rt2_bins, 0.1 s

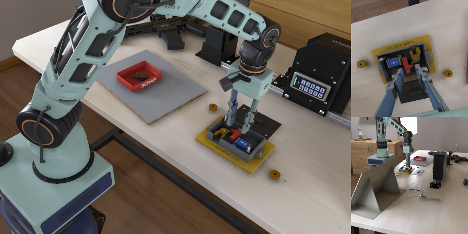R 429 -258 69, 0 1 -100, -1 100 1, 35. Base. Camera -205 -543 697, 57 46 -68, 65 -76 4

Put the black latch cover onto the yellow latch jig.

0 129 128 135 128 128 132 191 128 128 128
